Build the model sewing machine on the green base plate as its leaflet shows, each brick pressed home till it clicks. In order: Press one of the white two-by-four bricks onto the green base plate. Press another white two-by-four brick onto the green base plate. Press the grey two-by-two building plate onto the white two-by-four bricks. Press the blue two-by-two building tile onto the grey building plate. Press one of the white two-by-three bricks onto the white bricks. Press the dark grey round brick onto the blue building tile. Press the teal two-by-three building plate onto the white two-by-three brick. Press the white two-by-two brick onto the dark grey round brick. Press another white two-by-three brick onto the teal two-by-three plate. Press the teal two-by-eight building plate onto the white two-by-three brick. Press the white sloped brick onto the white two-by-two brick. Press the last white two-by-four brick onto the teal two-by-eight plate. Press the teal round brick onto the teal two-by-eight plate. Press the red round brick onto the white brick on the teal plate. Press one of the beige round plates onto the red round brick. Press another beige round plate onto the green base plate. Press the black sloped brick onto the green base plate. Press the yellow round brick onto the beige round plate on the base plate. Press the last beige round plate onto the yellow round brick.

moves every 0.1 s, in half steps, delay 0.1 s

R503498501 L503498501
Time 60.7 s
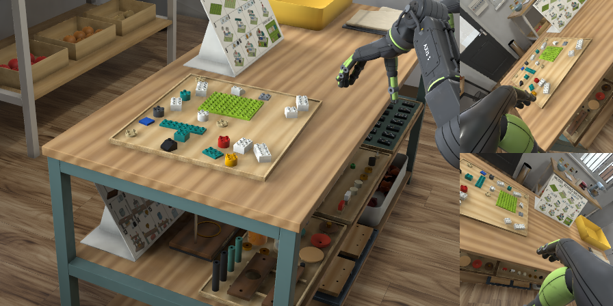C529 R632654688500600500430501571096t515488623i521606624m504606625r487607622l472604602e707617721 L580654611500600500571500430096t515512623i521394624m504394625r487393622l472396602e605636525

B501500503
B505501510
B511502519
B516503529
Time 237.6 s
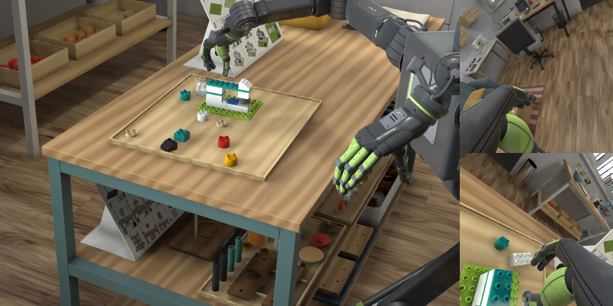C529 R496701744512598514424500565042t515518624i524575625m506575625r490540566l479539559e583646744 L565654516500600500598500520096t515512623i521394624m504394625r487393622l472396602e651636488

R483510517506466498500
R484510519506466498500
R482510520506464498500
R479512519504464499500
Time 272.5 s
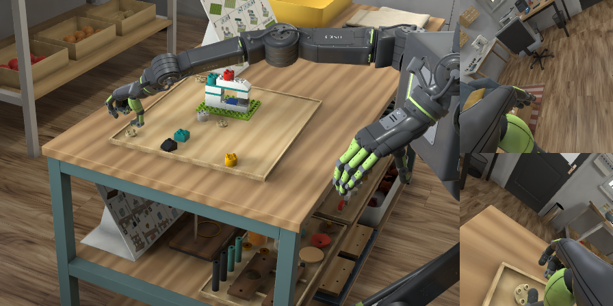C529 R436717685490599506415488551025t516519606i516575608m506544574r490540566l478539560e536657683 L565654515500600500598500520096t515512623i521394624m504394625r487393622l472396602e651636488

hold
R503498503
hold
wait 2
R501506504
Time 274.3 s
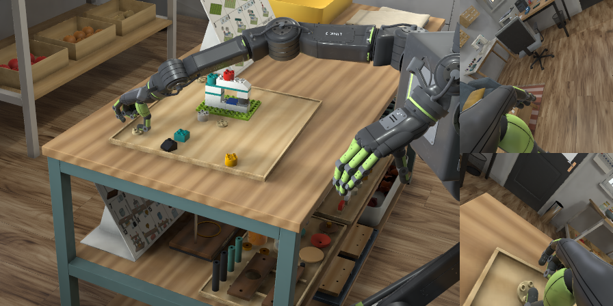C529 R440722690490599506415488551025t517520606i516575608m506544574r490540566l478539560e538656692 L565654515500600500598500520096t515512623i521394624m504394625r487393622l472396602e651636488

R515500511
R507494506
R501488502
R500476500
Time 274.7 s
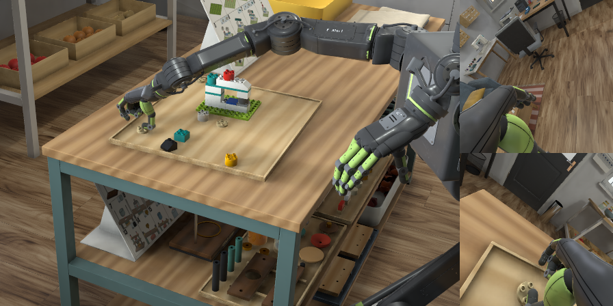C529 R442722692490599507415488551026t516518607i516575608m506544574r490540566l478539560e539654697 L565654515500600500598500520096t515512623i521394624m504394625r487393622l472396602e651636488

R502468499t500501500
R501476502
hold
R501498502
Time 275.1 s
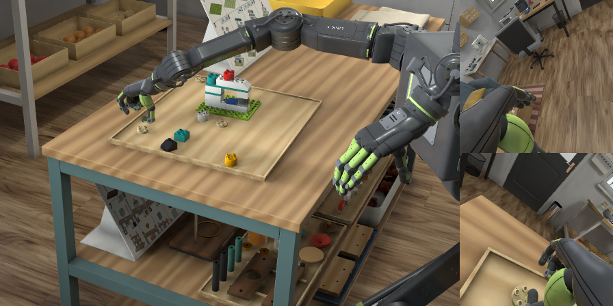C529 R442717692490599506415488551026t516519607i516575608m506544574r490540566l478539560e539652697 L565654515500600500598500520096t515512623i521394624m504394625r487393622l472396602e651636488

hold
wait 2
R504486500498506501500
R504476500494514502500
R506478500492522501500
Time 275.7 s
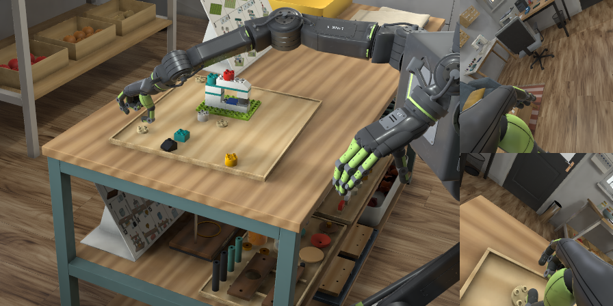C529 R442715692490599506417488554026t516519607i516575608m506544574r490540566l478539560e539651697 L565654515500600500598500520096t515512623i521394624m504394625r487393622l472396602e651636488

R507486497490528502500
R507492497491530504500
R509496496491530504500
R511498496491530504500
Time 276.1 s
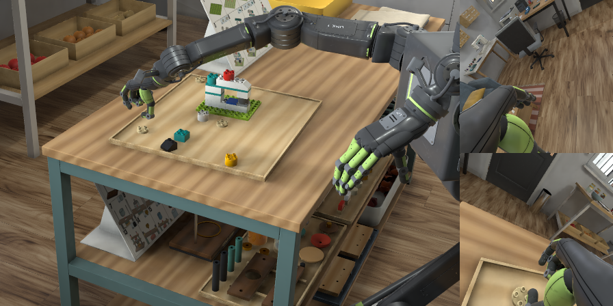C529 R444713691488599501430491571026t516519607i516575608m506544574r490540566l478539560e539650695 L565654515500600500598500520096t515512623i521394624m504394625r487393622l472396602e651636488

R511500496491532504500
R511500496491532504500
R509502496491530506500
R509502496491530506500
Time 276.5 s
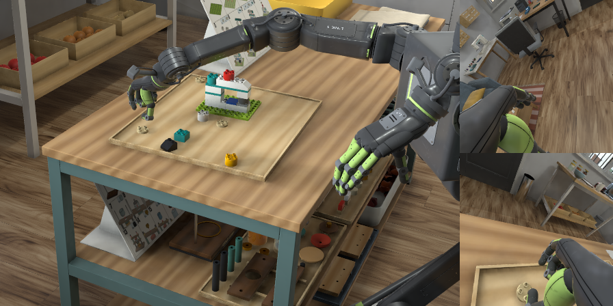C529 R446713690485599497449495586026t516519607i516575608m506544574r490540566l478539560e538651691 L565654515500600500598500520096t515512623i521394624m504394625r487393622l472396602e651636488

R511502496491530506500
R512504497492530507500
R510506498494528507500
R507510497495520504500
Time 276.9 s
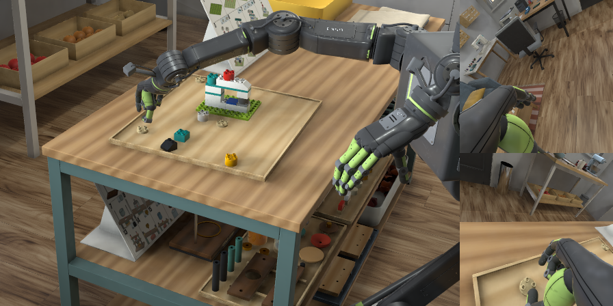C529 R447715689479598495471499596026t516519607i516575608m506544574r490540566l478539560e537652688 L565654515500600500598500520096t515512623i521394624m504394625r487393622l472396602e651636488

R506514498497512503500
R503510501499506503500
hold
hold
